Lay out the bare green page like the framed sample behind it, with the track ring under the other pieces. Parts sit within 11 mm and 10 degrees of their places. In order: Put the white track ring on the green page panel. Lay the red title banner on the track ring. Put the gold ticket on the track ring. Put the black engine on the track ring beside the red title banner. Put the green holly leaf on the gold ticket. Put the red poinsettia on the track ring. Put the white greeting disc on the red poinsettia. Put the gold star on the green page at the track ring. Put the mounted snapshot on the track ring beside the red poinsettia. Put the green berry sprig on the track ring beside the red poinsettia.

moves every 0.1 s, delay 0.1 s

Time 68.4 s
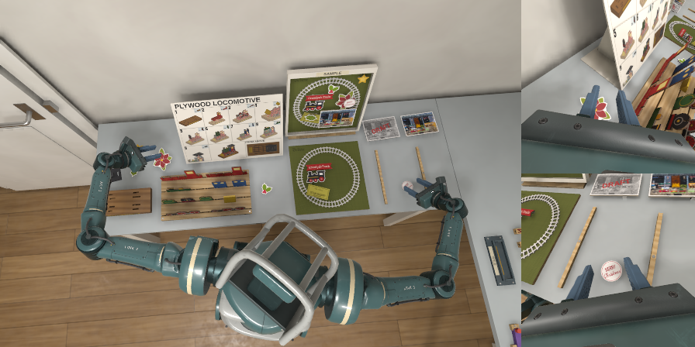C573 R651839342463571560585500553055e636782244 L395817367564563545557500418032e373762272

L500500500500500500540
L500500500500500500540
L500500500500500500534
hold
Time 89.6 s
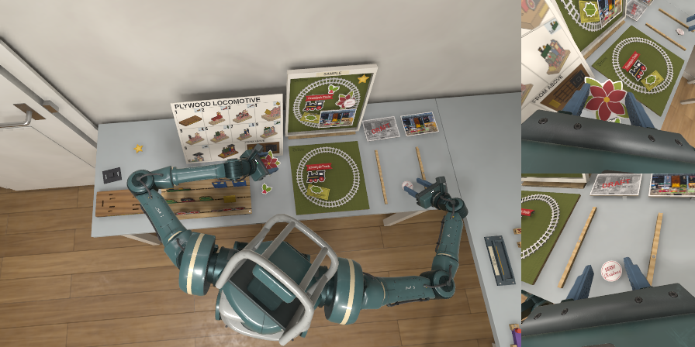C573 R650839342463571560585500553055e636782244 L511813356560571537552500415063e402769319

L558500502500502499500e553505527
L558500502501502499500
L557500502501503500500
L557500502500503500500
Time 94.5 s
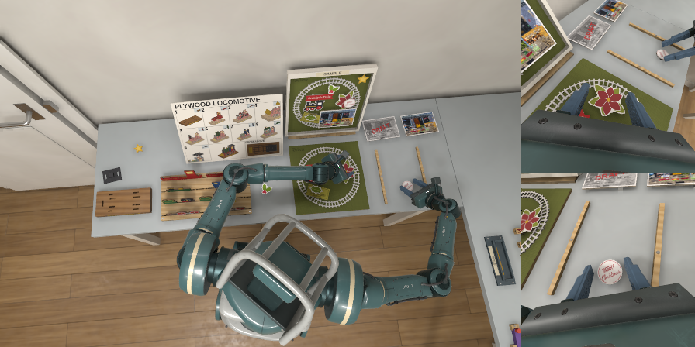C573 R650846343466571562588500548055e635786245 L583824358563568538546506411063e476779329

R500505500500500500494 L449478497499495500500
L444487496499495500500
R500500500500500500494 L444491496499495500494
R500500500500500500494 L444494496499495500500e448496501
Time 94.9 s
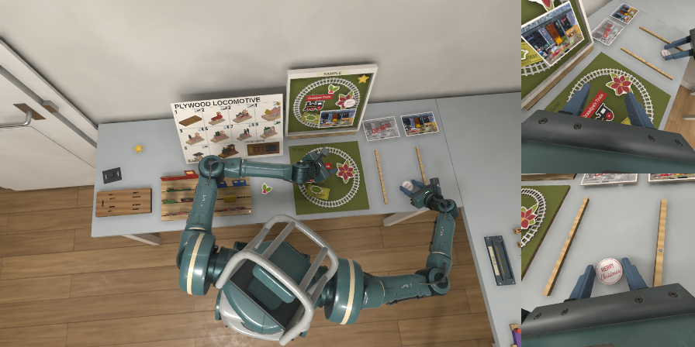C573 R650848343466571562588500548046e635787246 L562815357560568542553506415059e456775334

R500500500500500500494 L442497496499494500497e448497497
L442499496499494500500e447498493
L442500496499494500497e447499489
R500500500500500500494 L443500496499494500500e447498485
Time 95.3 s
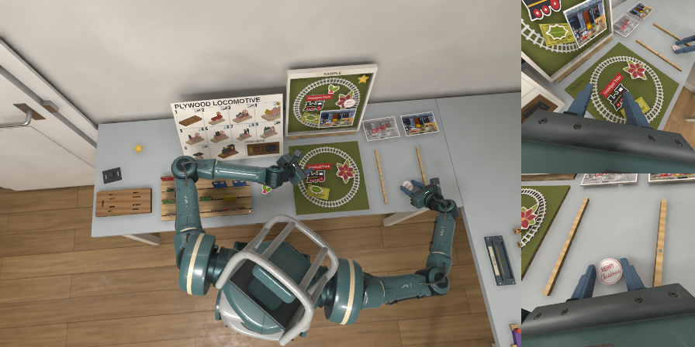C573 R650848343466571562588500548044e635787246 L538813355557568546560505420051e434774333

L443501496499494500497e447496481
L442502497499494500500
L441502498499494500496
L442501499499494500500
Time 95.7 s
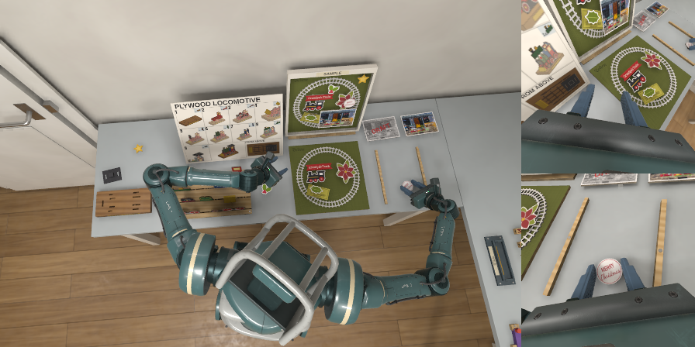C573 R650848343466571562588500548044e635787246 L514813354553568550566504425045e412773326

L442501501499494500497
L442500502499494500500e456486459
L442500503499494500500
L442500504500493500500
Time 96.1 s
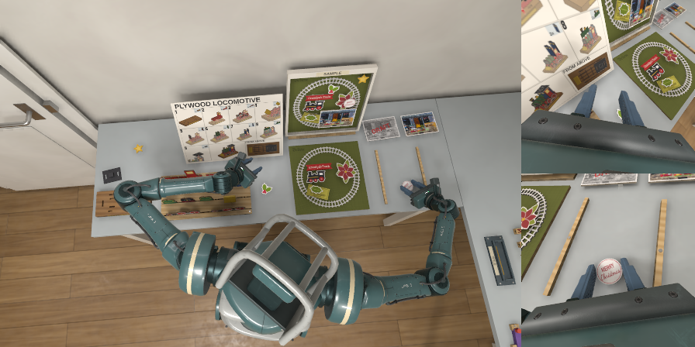C573 R650848343466571562588500548044e635787246 L489813354549569554573503431041e392770310

L443501505500493500500
L443500507499493500500
L443500508499494500497
L443500510499494500500
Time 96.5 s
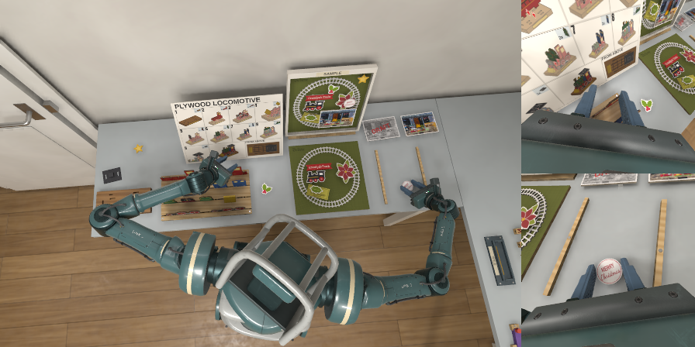C573 R650848343466571562588500548044e635787246 L465813356543569558579502439041e378764289

L442501511500493500500
L442500512500493500500
L443500513499494500500
L443500514499494500500
